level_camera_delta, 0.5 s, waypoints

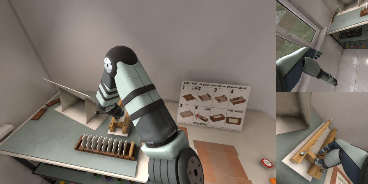R -120 580 473, -2 100 -9, 22 10 97, 10, tips 13 23 104, 13 56 105, 6 36 61, -8 34 55. L -461 343 -220, 1 100 -1, 72 -1 -69, 81, tips 13 10 103, 18 -89 104, 3 -89 105, -11 -90 102. Base. Head -61 38. Camera 694, 0 61 79, 100 0 0

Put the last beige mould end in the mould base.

R491406453501489500501t500500500i500499500m500500501r500500499 L501500499500500500500 B500500500
